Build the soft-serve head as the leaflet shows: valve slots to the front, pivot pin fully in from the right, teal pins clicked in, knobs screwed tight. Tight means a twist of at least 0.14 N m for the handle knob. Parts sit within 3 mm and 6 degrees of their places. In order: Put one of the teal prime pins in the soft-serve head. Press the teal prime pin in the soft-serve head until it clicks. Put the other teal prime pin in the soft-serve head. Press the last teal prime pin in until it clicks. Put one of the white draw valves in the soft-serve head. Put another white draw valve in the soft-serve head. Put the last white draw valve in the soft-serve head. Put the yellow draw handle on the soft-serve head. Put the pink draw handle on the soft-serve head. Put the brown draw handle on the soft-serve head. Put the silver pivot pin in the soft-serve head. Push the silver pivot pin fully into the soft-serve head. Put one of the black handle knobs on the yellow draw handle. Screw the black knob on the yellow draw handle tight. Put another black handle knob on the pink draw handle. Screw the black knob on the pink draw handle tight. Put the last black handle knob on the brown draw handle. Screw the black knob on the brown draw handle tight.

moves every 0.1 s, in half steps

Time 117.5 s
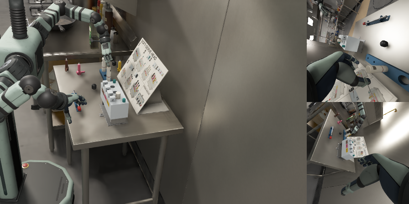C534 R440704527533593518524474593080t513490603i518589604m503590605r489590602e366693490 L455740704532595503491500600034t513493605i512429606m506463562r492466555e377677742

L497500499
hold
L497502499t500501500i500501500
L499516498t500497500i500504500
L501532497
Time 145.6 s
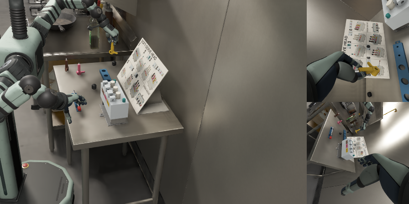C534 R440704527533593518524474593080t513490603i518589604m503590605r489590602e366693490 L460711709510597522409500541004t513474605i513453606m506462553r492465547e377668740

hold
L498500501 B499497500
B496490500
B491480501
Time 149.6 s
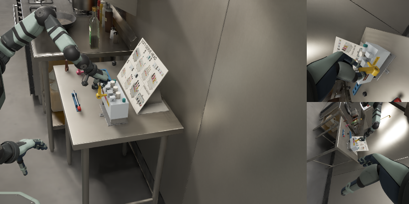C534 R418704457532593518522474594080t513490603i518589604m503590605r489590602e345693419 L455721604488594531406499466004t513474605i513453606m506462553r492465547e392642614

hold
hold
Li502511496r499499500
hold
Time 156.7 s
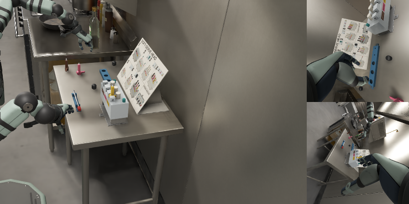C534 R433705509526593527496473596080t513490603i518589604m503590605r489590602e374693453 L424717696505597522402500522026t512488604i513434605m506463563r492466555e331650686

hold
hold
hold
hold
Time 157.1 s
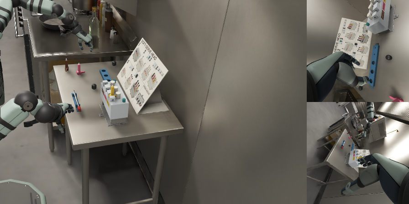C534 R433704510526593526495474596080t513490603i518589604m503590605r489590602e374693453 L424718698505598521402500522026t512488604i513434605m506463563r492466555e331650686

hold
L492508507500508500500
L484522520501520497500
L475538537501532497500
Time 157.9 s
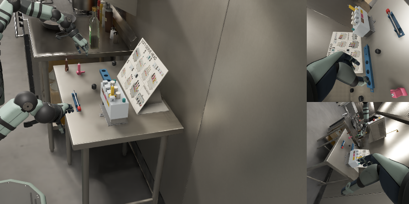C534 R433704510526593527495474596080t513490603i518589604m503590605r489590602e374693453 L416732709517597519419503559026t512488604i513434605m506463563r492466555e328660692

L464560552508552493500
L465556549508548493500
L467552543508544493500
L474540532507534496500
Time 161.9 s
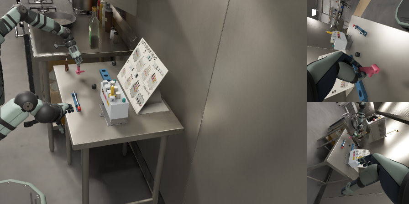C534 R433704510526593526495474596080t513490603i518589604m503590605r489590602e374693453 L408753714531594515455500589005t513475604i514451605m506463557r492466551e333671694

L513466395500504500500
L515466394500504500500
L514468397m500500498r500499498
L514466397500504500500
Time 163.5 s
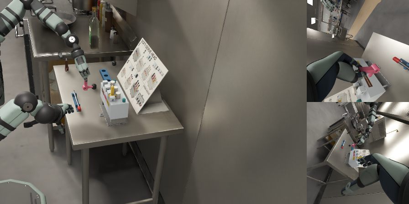C534 R433704510526593527495474596080t513490603i518589604m503590605r489590602e374693453 L436725626532594513464500593005t513474604i514451605m506463553r492464547e356646669

L572474444
L558480461
L538486474
L518492488499502498500
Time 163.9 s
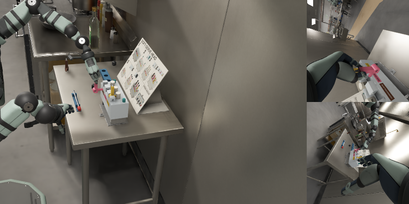C534 R433704510526593527495474596080t513490603i518589604m503590605r489590602e374693453 L449721617532594512465500594005t513474604i514451605m506463553r492464547e366648660

hold
L496498502
hold
hold
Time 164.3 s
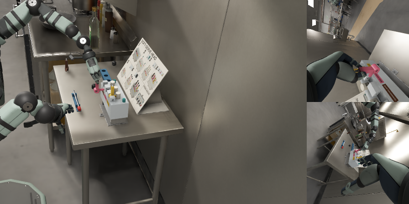C534 R433704510526593527495474596080t513490603i518589604m503590605r489590602e374693453 L450720616533594511466501594005t513474604i514451605m506463553r492464547e367648660

hold
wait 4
L496498505
hold
hold
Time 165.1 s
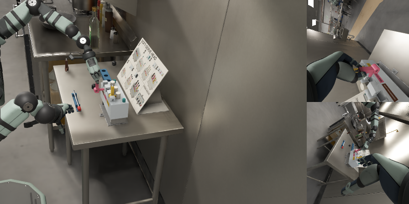C534 R433704510526593527495474596080t513490603i518589604m503590605r489590602e374693453 L450720616533594511466501594005t513474604i514451605m506463553r492464547e366648660

hold
L510504506
L522508511
L530510513
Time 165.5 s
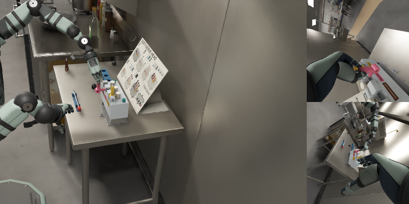C534 R433704510526593527495474596080t513490603i518589604m503590605r489590602e374693453 L452721617533594511466500594005t513474604i514451605m506463553r492464547e368649659

L531506515
L528506514502502499500
L526502513
L524500510
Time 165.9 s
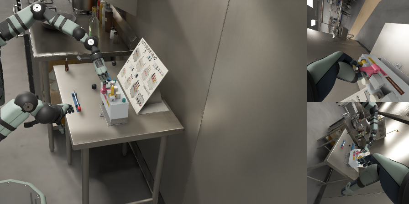C534 R433704510526593527495474596080t513490603i518589604m503590605r489590602e374693453 L459723620533594512467500594005t513474604i514451605m506463553r492464547e372653657

L521498509
L518500508
L516498507
L511500508
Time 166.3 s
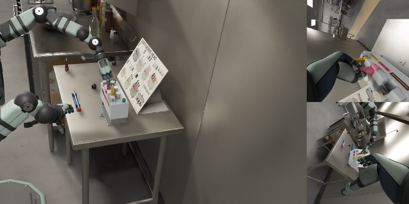C534 R433704510526593527495474596080t513490603i518589604m503590605r489590602e374693453 L464723622533594512467500594005t513474604i514451605m506463553r492464547e375656655

L507502505
L504502503
L499500503
hold
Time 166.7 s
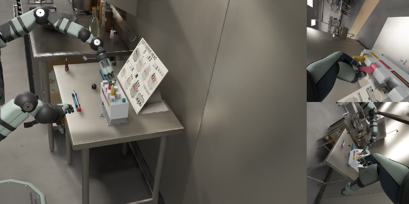C534 R433704510526593527495474596080t513490603i518589604m503590605r489590602e374693453 L465723622533594512467500594005t513474604i514451605m506463553r492464547e376657654

hold
hold
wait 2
Lt501494499i501505499
Lt500499500i500501500
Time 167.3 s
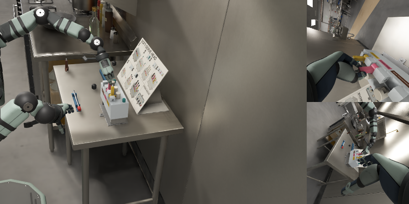C534 R433704510526593527495474596080t513490603i518589604m503590605r489590602e374693453 L465723623533594512467500594005t513474604i514450606m506463553r492464547e376657654

Lt500501500i500499500
hold
Lt500501500
L498496501t500501500i500499500
L498492501t500505500i499495500
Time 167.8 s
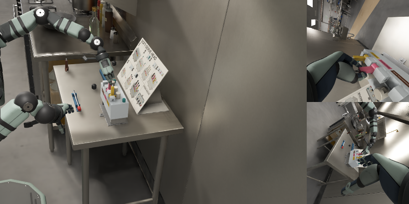C534 R433704510526593527495474596080t513490603i518589604m503590605r489590602e374693453 L465723623533594512467500594008t513476605i513449606m506463553r492464547e376657654

L496484500t500509500i499489500m500502503r500501504
L496462500t500511500i500487500m500501506r500501505
L493442504i500490500r500500506
L484436520t500504500m500500505r500501505
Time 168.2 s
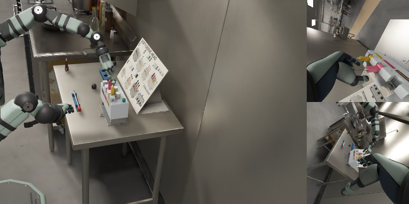C534 R433704510526593527495474596080t513490603i518589604m503590605r489590602e374693453 L465716623533594512467500594023t513486605i513436606m506464558r492465551e374654653

L469444540498502501500m499499504r500501504
L451466568498506501500
L438488587500506500500
L431498595500506500500m500500501e443492563
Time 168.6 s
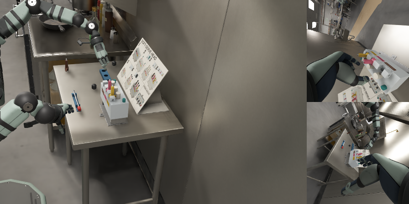C534 R433704510526593527495474596080t513490603i518589604m503590605r489590602e374693453 L456709635534594511469500595026t513488605i513434606m505463562r492466555e365648662

L431500595500506500500
L433504594501506502500
L434508591501506502500
L433520589499506503500
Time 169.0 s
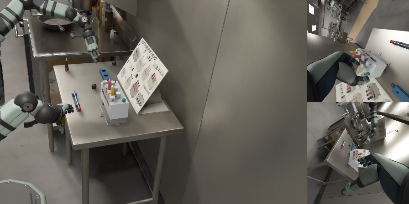C534 R433704510526593527495474596080t513490603i518589604m503590605r489590602e374693453 L440710657534594509474500597026t513488605i513434606m505463562r492466555e352647673

L434532588498506501500
L437538589500506500500
L437540589500506500500
L436542587501506502500
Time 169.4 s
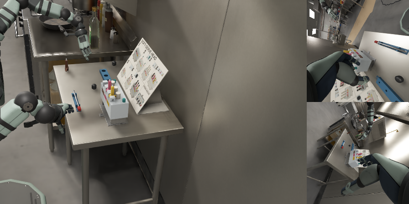C534 R433704510526593527495474596080t513490603i518589604m503590605r489590602e374693453 L429718673534594507478500598026t513488605i513434606m505463562r492466555e342650681

L436542587501506502500
L437540585500506500500
L437542585500506500500
L438542587500506500500
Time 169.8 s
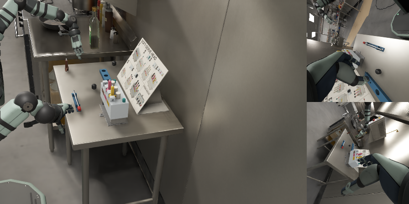C534 R433704510526593527495474596080t513490603i518589604m503590605r489590602e374693453 L413728694534594506483500599026t513488605i513434606m505463562r492466555e336655687

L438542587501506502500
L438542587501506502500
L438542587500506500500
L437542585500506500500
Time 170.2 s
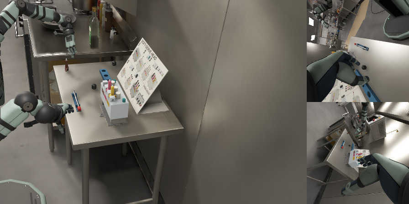C534 R433704510526593527495474596080t513490603i518589604m503590605r489590602e374693453 L400737713534594504488500599026t513488605i513434606m505463562r492466555e334663691

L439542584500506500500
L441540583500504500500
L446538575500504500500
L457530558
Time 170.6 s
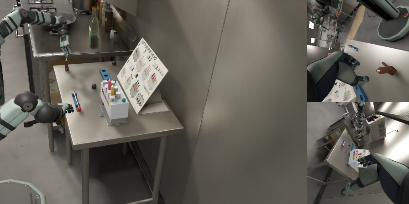C534 R433704510526593527495474596080t513490603i518589604m503590605r489590602e374693453 L389745728534594503491500600026t513488605i513434606m505463562r492466555e334677695

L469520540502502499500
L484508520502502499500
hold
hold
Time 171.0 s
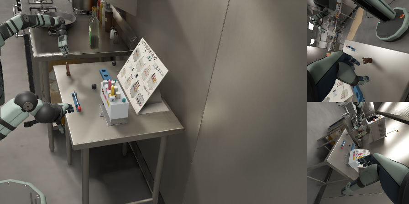C534 R433704510526593526495474596080t513490603i518589604m503590605r489590602e374693453 L385748733534594503493500600026t513488605i513434606m505463562r492466555e335684696

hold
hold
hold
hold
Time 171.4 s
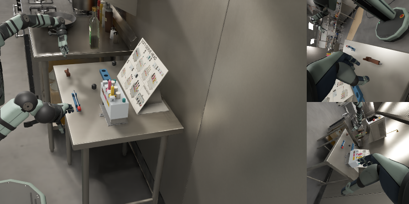C534 R433704510526593526495474596080t513490603i518589604m503590605r489590602e374693453 L385748733534594503492500600026t513488605i513434606m505463562r492466555e335684696

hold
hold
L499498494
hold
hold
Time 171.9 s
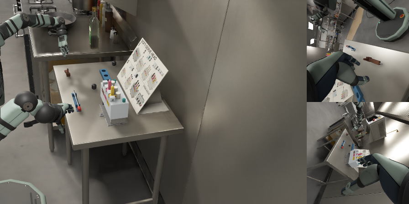C534 R433704510526593526495474596080t513490603i518589604m503590605r489590602e374693453 L386748733534594503492500600026t513488605i513434606m505463562r492466555e335683696

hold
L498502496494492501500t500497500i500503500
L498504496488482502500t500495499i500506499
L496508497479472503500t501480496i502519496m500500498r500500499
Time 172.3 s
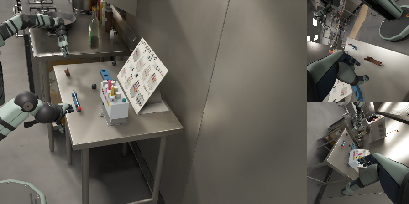C534 R433704510526593527495474596080t513490603i518589604m503590605r489590602e374693453 L386748732533594500484506598020t513484604i513438605m505463562r492466555e334685696

L496510497472464504500t500498500i500501500m500500501r500500501
L496512497468460504500t499502501m500500501
L496512497468458504500m500500501r500500501
L496514497468456504500
